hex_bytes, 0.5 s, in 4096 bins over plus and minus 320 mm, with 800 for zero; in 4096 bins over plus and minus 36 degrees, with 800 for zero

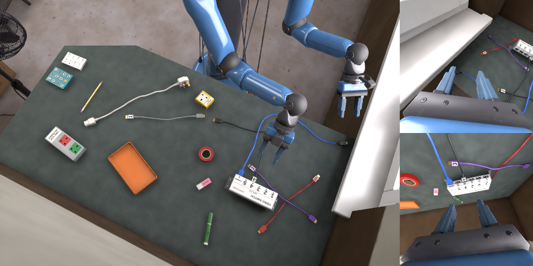R 243 1110 269, -29 74 -61, 90 0 -44, 50. L 567 1118 442, 5 64 -77, -100 0 -6, 49. Base. Camera 2094, 0 95 31, 100 0 0

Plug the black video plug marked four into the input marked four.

done
